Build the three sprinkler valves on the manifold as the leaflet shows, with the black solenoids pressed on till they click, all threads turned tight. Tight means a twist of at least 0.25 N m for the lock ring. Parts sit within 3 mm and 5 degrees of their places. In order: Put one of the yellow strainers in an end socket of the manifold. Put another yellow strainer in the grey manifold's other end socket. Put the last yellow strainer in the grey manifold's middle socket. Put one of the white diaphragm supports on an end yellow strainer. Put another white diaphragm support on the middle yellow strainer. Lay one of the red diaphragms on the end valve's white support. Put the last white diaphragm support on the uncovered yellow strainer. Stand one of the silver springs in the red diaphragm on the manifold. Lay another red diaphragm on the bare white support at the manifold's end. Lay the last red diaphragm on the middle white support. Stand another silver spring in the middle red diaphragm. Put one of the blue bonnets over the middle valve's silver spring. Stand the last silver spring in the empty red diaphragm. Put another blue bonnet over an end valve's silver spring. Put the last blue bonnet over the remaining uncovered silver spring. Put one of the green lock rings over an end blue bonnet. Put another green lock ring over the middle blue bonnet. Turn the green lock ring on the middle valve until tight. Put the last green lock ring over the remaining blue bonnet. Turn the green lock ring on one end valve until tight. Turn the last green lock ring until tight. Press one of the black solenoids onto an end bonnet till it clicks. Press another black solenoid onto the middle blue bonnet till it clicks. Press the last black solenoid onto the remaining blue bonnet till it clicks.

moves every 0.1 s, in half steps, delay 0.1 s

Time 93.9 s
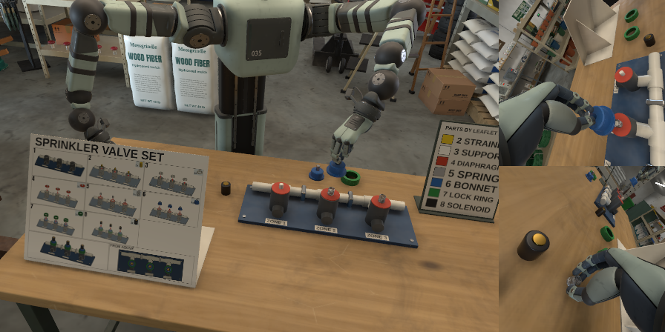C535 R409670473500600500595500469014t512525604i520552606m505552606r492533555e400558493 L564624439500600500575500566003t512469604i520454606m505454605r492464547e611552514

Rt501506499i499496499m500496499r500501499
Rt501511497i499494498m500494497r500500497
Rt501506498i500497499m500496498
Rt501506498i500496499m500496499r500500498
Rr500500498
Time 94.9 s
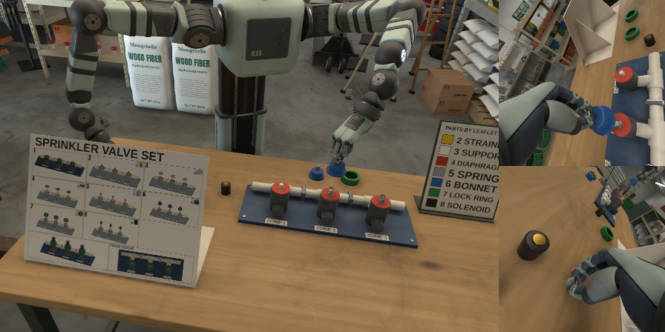C535 R409670473500600500595500469011t513526604i520550605m505549605r492534550e401557492 L564624439500600500575500566003t513469604i520454606m505454605r492464547e611552514

R510460499
R524446496r500500501e521450492
R550446491i500498500
R580458484
R598470478 L501498503
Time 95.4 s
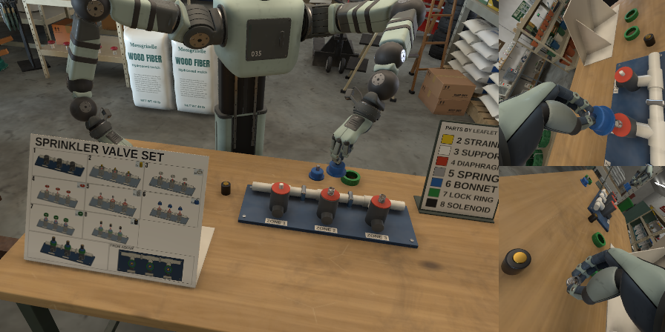C535 R417658471500600500595500469011t512526604i520550605m505549605r492535550e407545489 L564624439500600500575500566003t513469604i520454606m505454605r492464547e611552514

R602474478
R604476479t500503499r500500501
R604476479i500499500m500499500
R605474478t500502500r500500502e531478484
R603474477e531482484
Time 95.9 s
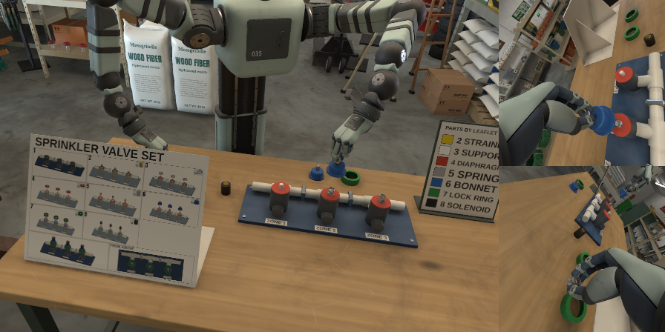C535 R445652464500600500595500469012t512526604i520550606m505550606r492535551e417537483 L564624439500600500575500566003t513469604i520454606m505454605r492464547e611552514

R603474477
R605474478
R605474478t500502499r500499501
R603474477
R602474478
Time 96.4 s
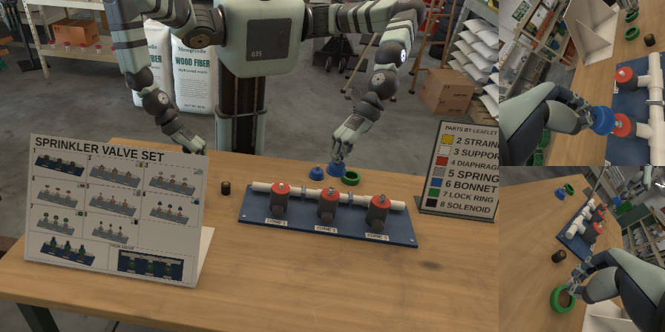C535 R474645457500600500595500469012t512525605i520550606m506550606r492534553e430533477 L564624439500600500575500566003t513469604i520454606m505454605r492464547e611552514

R602476478t500501500r500500501
R603476477
R605474478
R603474477t501502500
R603476477
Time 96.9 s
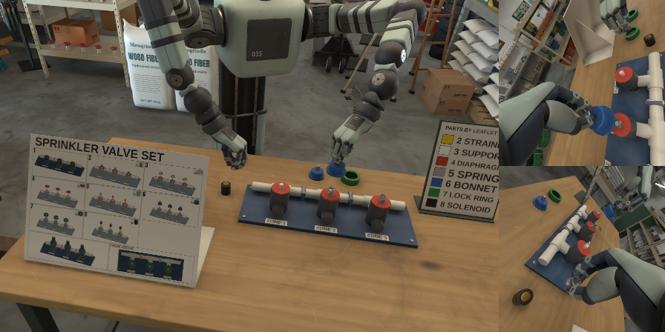C535 R503639451500600500595500469012t512525605i520550606m505550606r492534554e451529471 L564624439500600500575500566003t513469604i520454606m505454605r492464547e611552514

R601476477
R592476479
R576480483
R551486489
R526492495i500500499
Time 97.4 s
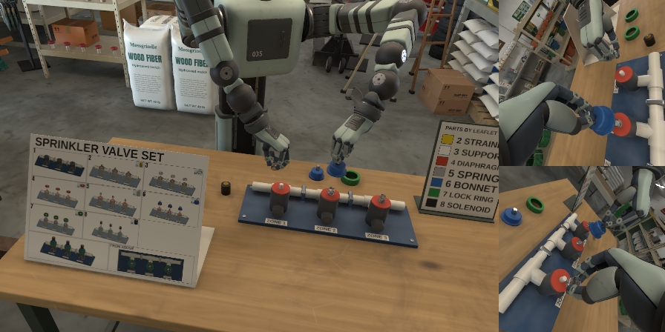C535 R527633445501600500595500469012t513525605i520550606m505550606r492534554e468528471 L564624439500600500575500566003t513469604i520454606m505454605r492464547e611552514

Rr500500501
hold
R499498502499500502500t500501499
hold
hold
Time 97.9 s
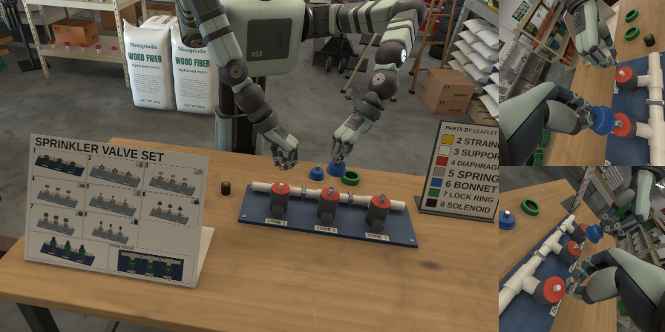C535 R529633444500600500595500469012t513525605i520551605m505550606r492534555e469528471 L564624439500600500575500566003t513469604i520454606m505454605r492464547e611552514

R500518496t500506499i499498500m500498499r500500499
R502536492t500511497i499496499m500496498r500500497
R502546492t500512497i499495499m499495498
R500546496t500509498
R500538500t501507498m500496498r500500498
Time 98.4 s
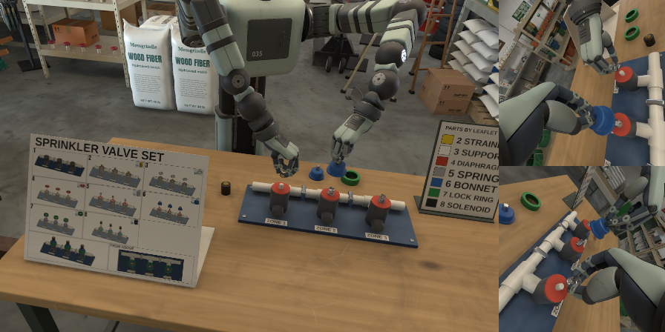C535 R530641442500600500595500469010t513527604i520550605m505549605r492534552e472535467 L564624439500600500575500566003t513469604i520454606m505454605r492464547e611552514

R499528502t501505499i499497499r500500498
R499518502t500504499m500498499r500500498
R498514503t500503499i500499499
R499508502t500501500i500499500m500499500r500500501
Rt500501500i500501500m500501500
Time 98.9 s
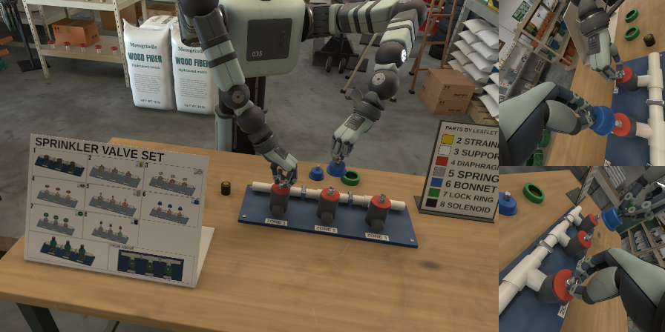C535 R530647442500600500595500469011t513526604i520550605m505549605r492534550e473539465 L564624439500600500575500566003t513469604i520454606m505454605r492464547e611552514

Rt500500499
Rt500500499i500501500m500501500
Rt500499500i500501500m500501500
Rt500497500i500503500m500503500
Rt500494500i500507500m500508500r500500501
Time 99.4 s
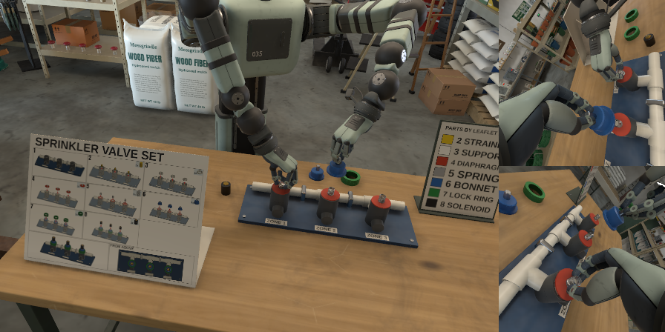C535 R530647442500600500595500469014t512524604i520552605m505551605r492534551e473539465 L564624439500600500575500566003t513469604i520454606m505454605r492464547e611552514

Rt500495500m500507500r500500503
R501500503t500498500r500500503
Rr500500503
L497514501
R499498502 L497536498
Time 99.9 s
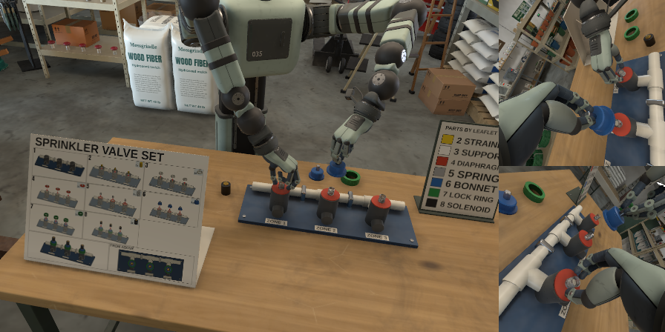C535 R530647442500600500595500469026t512520604i520558605m505558605r492534555e473539465 L564624439500600500575500566003t513469604i520454606m505454605r492464547e611553514

L497554498
L497558498
L497552501e497542486
L498542503e500534493
L501530503
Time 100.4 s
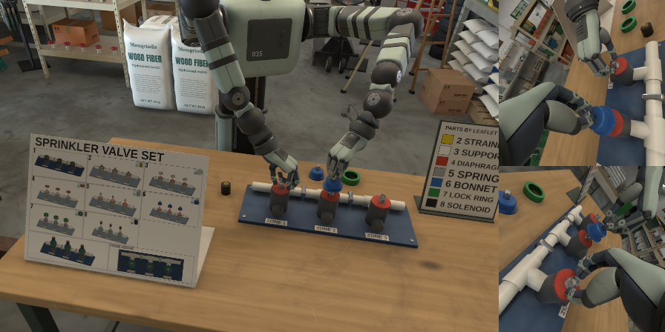C535 R530647442500600500595500469026t512520604i520558605m505558605r492534555e473539465 L563639439500600501575500566003t513469604i520454606m505454605r492464547e610561511

L499520502t504487496i497511496m500504499
L499510502t502494498i499505498m500502499
L498506503t499500500i500500499m500500499
Lt500501500i500499500m500499500
Lm500499500
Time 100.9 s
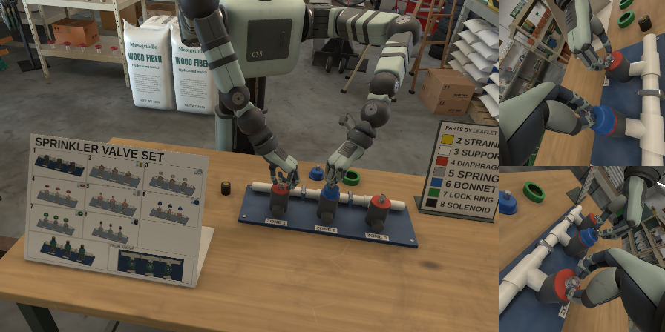C535 R530647442500600500595500469026t512520604i520558605m505558605r492534555e473539465 L563643439500600500575500566005t513471605i521453606m505453605r492464547e610563510

Lt500501500i500499500m500498500
Lt500501500i500498500m500497500
Lt500505499i500494499m500493500r500501501
Lt500506499i499491499m500492500r500501504
Lt500504499i499494499m500495500r500502505
Lt500501500i500498500r500501505
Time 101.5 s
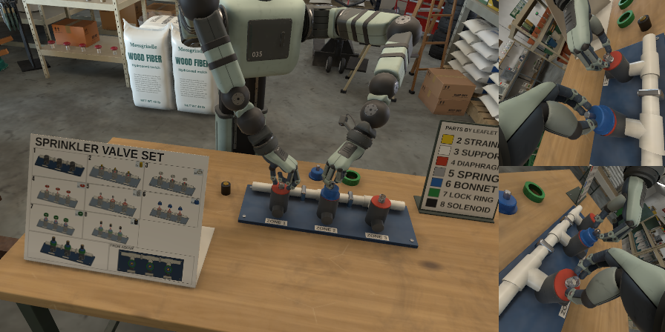C535 R530647442500600500595500469026t512520604i520558605m505558605r492534555e473539465 L563643439500600500575500566019t513477604i520444605m505445605r492466551e610563510

R499488502 L499488502r500501504
R499474502 L501474503r500500503
R489460503 L500458512
R473448502 L500448523t500501500i500499500m500499500r500500501
R443462500 L500468549t500504500i500497500m500497500
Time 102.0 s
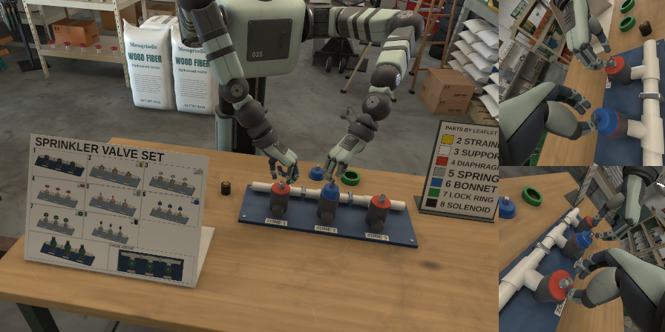C535 R528640442500600500595500469026t512520604i520558605m505558605r492534555e470533468 L563635441500600500575500566019t513477604i520445605m505444605r492466555e611558513

R412488498 L500506580
R396504497 L501532597e551518550
R390508496e416506500 L500538603t500501500
R390510496 L502540604
R392510497 L502542604
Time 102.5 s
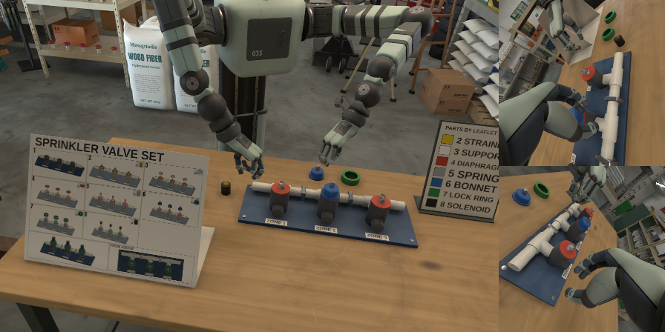C535 R501639441500600500595500469026t512520604i520558605m505558605r492534555e449531469 L564642466500600500575500566026t513480604i520442605m505442605r492466555e624561527

R392510500 L499538600
R391508501 L501536594
R392510504500500500500 L502530574
R394510508 L501518548
R395510511 L500510526
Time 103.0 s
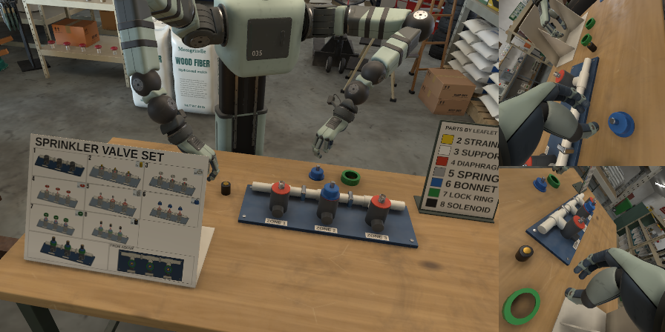C535 R471642441500600499595500469026t512520604i520558605m505558605r492534555e431533475 L564650487500600500575500566026t512480604i520442605m505441605r492466555e631566539

R396510513
R397508519
R398508524 L499498502499500502500
R398510529 L501498503
R400510533501500498500
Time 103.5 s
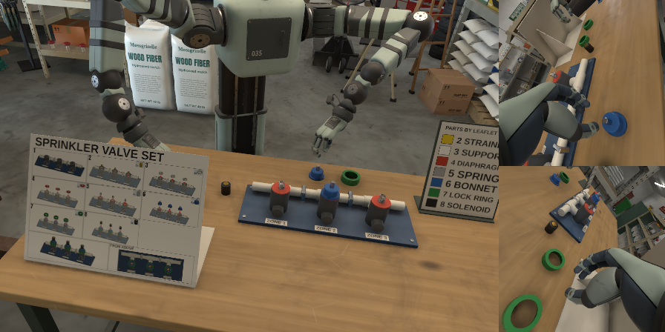C535 R442645446500600499595500469026t512520604i520558605m505558605r492534555e418536483 L564651488500600500575500566026t512480604i520442605m505441605r492466555e631566540

R400508537
R400508540
R401510543
R402510545
R401508547
